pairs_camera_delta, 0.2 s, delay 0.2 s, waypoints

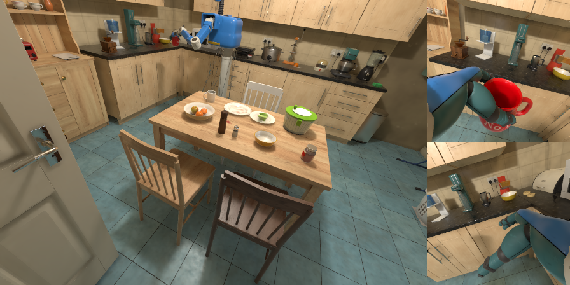R -258 -1486 2594, -72 68 -12, -60 -53 61, 96, tips 15 -12 123, 21 106 124, 4 106 125. L -485 -1313 2253, -11 3 99, 99 6 11, 76, tips 16 -2 125, 21 -91 126, 4 -94 126. Base. Camera 525, 12 -80 -58

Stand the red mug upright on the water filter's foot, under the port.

R: position x=-1 y=+0 z=+0 | L: position x=-1 y=+0 z=+0 rotation rx=+0.0 ry=+0.0 rz=+0.0 grip=-15 thumb thumb_x=+3 thumb_y=-27 thumb_z=-1 index index_x=-1 index_y=+14 index_z=+0 middle middle_x=+1 middle_y=+8 middle_z=+0 | base forward=+61 left=+19 turn_left=+0.0
